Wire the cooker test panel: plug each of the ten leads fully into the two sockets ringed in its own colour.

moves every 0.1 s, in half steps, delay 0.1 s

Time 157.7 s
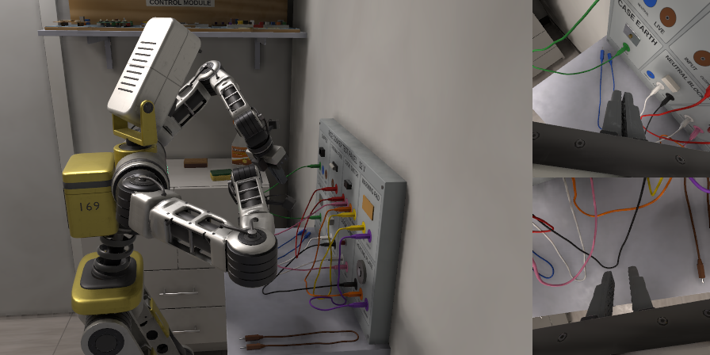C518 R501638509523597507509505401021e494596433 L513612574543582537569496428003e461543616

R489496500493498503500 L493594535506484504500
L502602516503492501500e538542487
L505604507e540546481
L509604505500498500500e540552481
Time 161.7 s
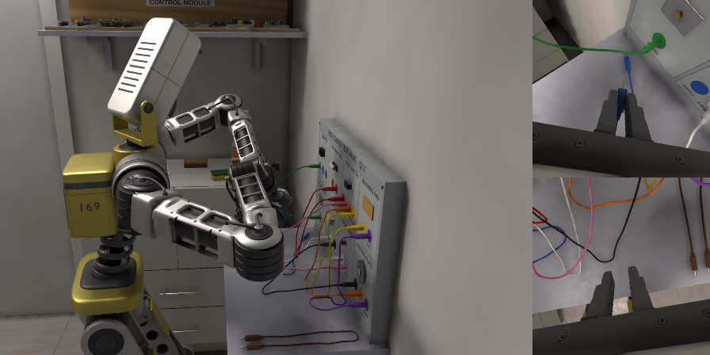C518 R499638509521598502510500400021e496595437 L517640584544580541570498428011e472569624

L511390495505518491500e465446514
L511390495505518491500e463450515
L510390494503518492500e462454513
L510390494503518492500e460458512
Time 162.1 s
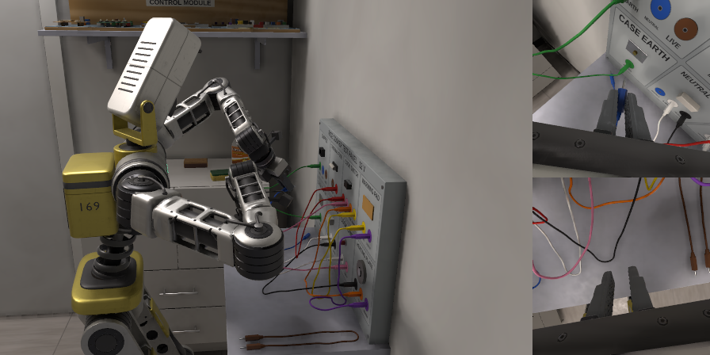C518 R499638509521598502510500400021e496594437 L519616583554576537559497419011e464556627

L513390495505518491500e461462511
L513390495505520491500e463466509
L510390494505520491500e466468505
L510390494503518492500e469472504
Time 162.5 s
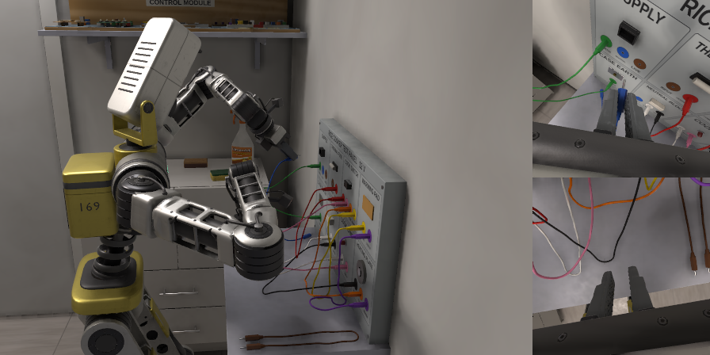C518 R499638509521598502510500400021e496594437 L521592582564571530546496411011e456548630

L510390494503518492500e472474501
L510392494505518491500e475478497
L510392494505518491500e479478496
L510390494503518492500e482478492
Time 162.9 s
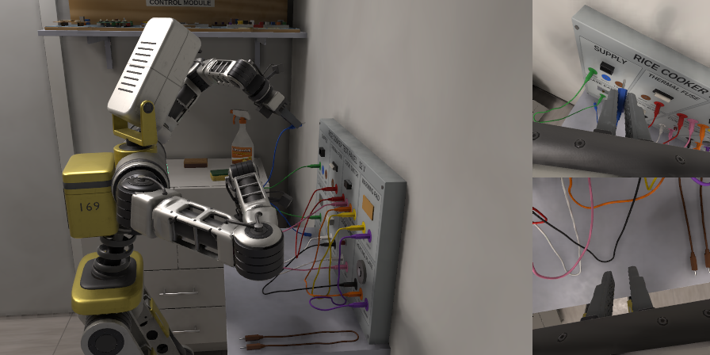C518 R499638509521598502510500400021e496594437 L523568580572566523533497406011e449542630

L510388494503518492500e485480489
L510390492505520491500e489480483
L510392492505520491500e492480480
L507398491505518491500e495480478
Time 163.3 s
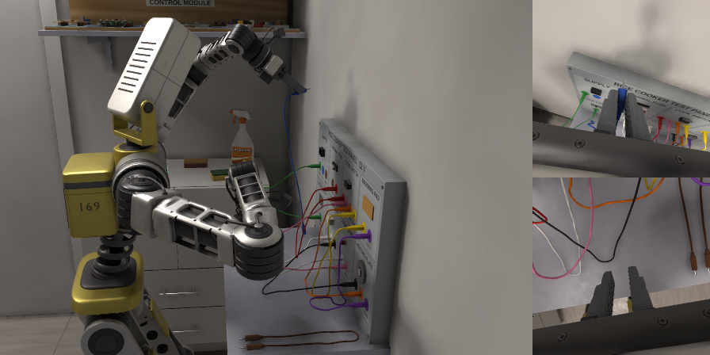C518 R499638509521598502510500400021e496594437 L526543579578561514519498402011e446538627

L503430481503514492500e498484479
L499470470502510495500
L495520467502506499500
L494556470501502502500
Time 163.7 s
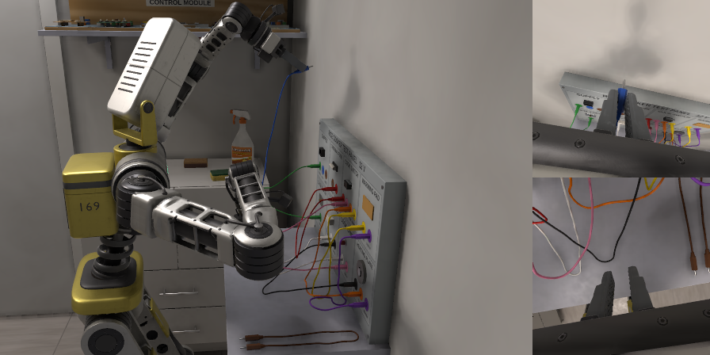C518 R499638509521598502510500400021e496594437 L526531574581558508510500400011e446534623

L496572484498500505500
L491574495497500510500
L471572499499500513500e494512522
L450568499500500515500
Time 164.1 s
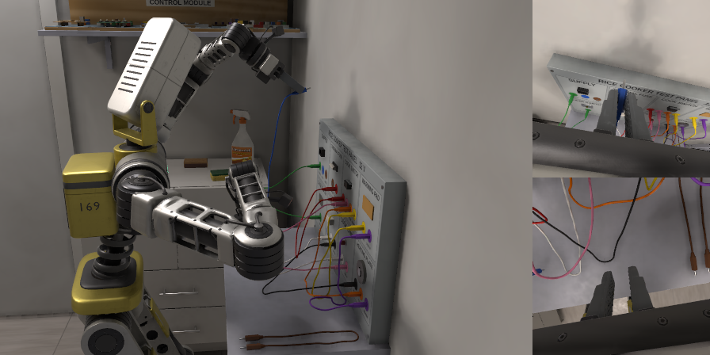C518 R499638509521598502510500400021e496594437 L524547571578562507509500400011e448537626

L435566499499500518500
L433566499497500519500
L438572502497500519500
L443580504499500520500e490514523
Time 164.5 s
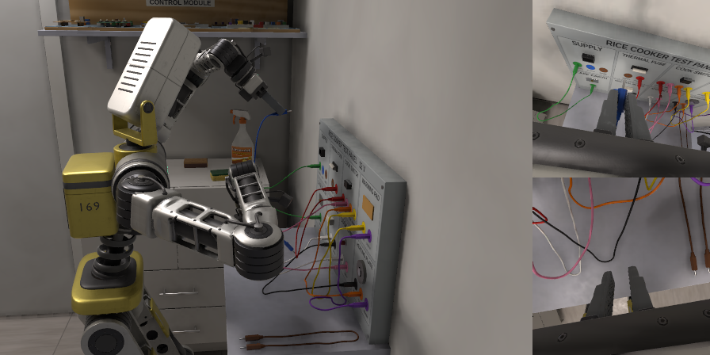C518 R499638509521598502510500400021e496594437 L510561571570571506509499400011e445540631

L454590510499500518500e495520524
L465598514498500516500e501530528
L475604519500500515500e505536528
L483606522500500515500e507540527
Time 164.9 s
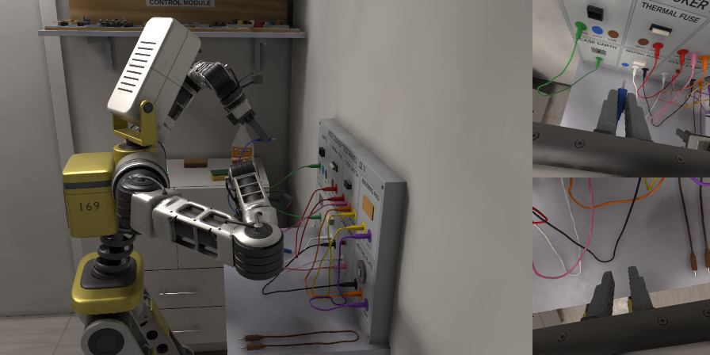C518 R499638509521598502510500400021e496594437 L501582573561579505509500400011e444545637

L485606526498500516500e506544530
L484606530499500518500e504546531
L483604537499500520500e498550533
L483600544498500520500e490554534
